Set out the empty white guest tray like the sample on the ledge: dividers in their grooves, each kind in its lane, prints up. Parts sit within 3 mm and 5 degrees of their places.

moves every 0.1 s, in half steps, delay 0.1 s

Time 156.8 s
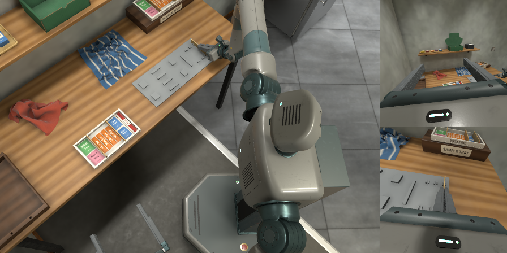C566 R542868526443559557571500571003e580743493 L468728275446507584583489555128e537793184

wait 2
R502478499
R500458497
R489436485501500502500
R478424469
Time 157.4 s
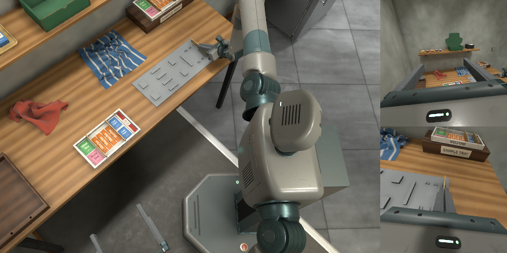C566 R542866526443559557571499571003e581741493 L468728275446508584583489555128e537793184

R455426441504500505500
R436434418505500506500
R421446401506500508500
R416456393506498508500
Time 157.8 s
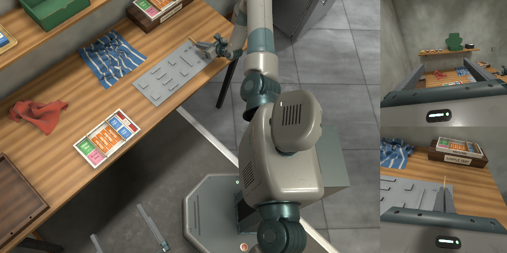C566 R536855519443557558571500570003e586733492 L468728275446507584583489555128e537793184

R412466388506498508500
R411472387507498507500
R411476387
R410480385506500505500
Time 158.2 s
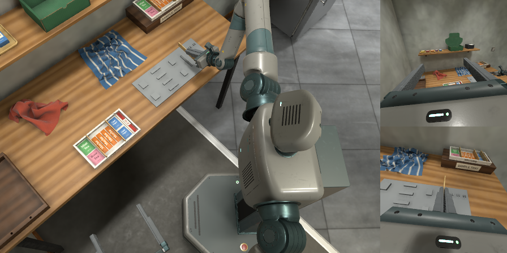C566 R520849500440553560571500571003e581739493 L468728275446508584583489555128e537793184

R410484385504500505500
R410488385
R410490385502498503500
R408492386
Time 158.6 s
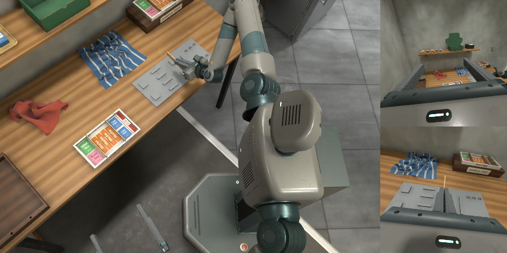C566 R506846482439550561571500571003e570752492 L468728275446508584583489555128e537793184

R410494385
R410496385500500500500e394586466
R410498385497500500500e388580457
R408500386496500498500
